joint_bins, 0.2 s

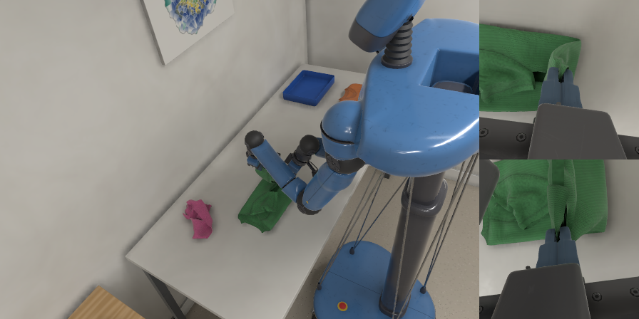R joints -46 -1 126 -16 -103 40, 392 24 956, 44 7 -90, 1 -100 -7, 4. L joints -18 18 103 10 -107 24, 535 25 956, 18 -24 -95, 1 -97 24, 4. Torso joints 705. Base. Camera -173 940 2086, 49 -55 -68, -83 -54 -16

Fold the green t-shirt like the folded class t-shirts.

128 127 129 128 128 128 0 127 128 129 127 128 129 0 128 128 163 128
